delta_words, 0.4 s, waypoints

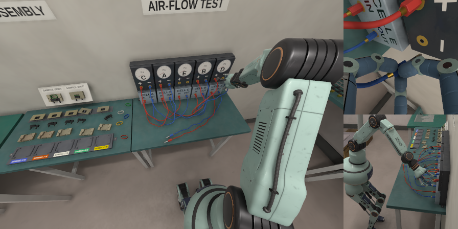R 391 528 662, 13 68 72, 63 -62 48, 7, tips 0 -13 134, 5 3 129, -13 8 134. Base. Head -10 54. Camera 693, 0 81 59, 100 0 0

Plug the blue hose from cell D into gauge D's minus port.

R left 2 down 1 away 4 ccw 2 tipleft 1 close 7t500507494i500500501m511494491 B500500500 E499499
